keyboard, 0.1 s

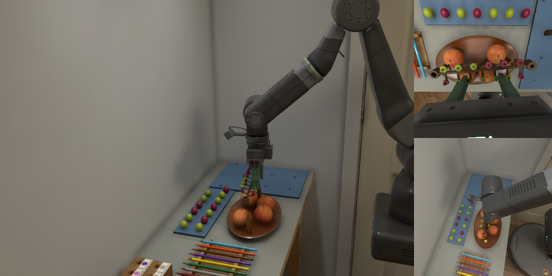R 126 579 1207, 0 100 0, 26 0 96, 63. Camera 703, -2 34 94, 100 5 0

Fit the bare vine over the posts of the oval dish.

> d1 f3 s5 x5
